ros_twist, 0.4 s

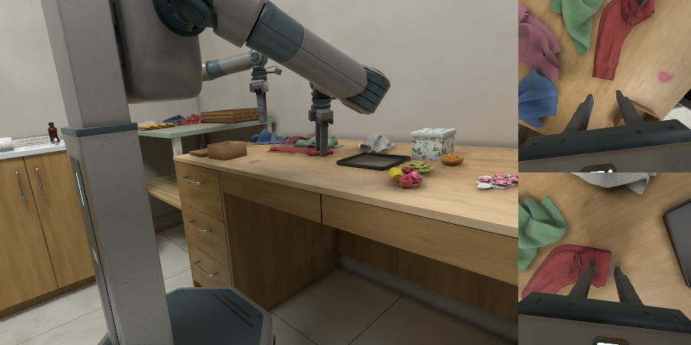R 624 -61 749, 10 15 -98, -55 -82 -18, 46. L 595 235 872, 0 0 -100, -77 -64 0, 54. Base. Camera -282 -832 962, 60 77 -23, 77 -63 -9

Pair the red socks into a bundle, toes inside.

right_twist: {linear: {x: 0.006, y: 0.011, z: 0.001}, angular: {x: 0.00, y: 0.00, z: 0.00}}
right_gripper: {position: 0.038}
left_twist: {linear: {x: 0.000, y: 0.000, z: 0.000}, angular: {x: 0.00, y: 0.00, z: 0.00}}
left_gripper: {position: 0.054}
cmd_vel: {linear: {x: 0.000, y: 0.000}, angular: {z: 0.000}}
